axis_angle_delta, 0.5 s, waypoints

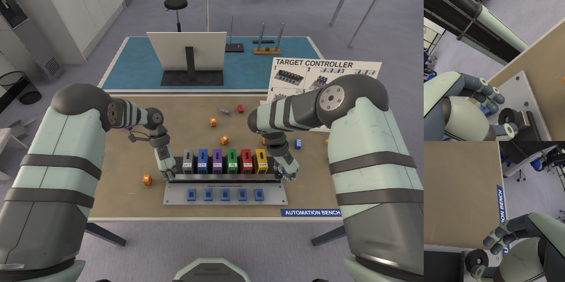R 447 -249 890, 0 6 -100, -63 -78 -4, 25, tips 13 19 105, 20 57 105, 4 57 105, -9 36 47. L 447 152 891, 0 -6 -100, 94 34 -2, 26, tips 14 -20 104, 20 -59 105, 5 -58 105, -8 -36 47. Base. Head 0 53. Camera 130 -1 1493, 60 0 -80, 0 -100 0

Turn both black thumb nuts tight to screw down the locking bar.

right position: -0.1 0.1 0.1; rotation: 0.00 -0.06 1.00 62.6; gripper: 3.7; thumb: 0.0 -0.5 0.0; index: 0.0 0.7 0.0; middle: 0.1 0.7 0.0; ring: 0.1 -0.3 0.7
left position: 0.0 0.3 0.0; rotation: 0.00 0.06 1.00 62.9; gripper: 3.7; thumb: -0.1 0.5 0.0; index: -0.1 -0.5 0.0; middle: 0.0 -0.7 0.0; ring: 0.0 0.2 0.8
base: 0.0 0.0 0.0
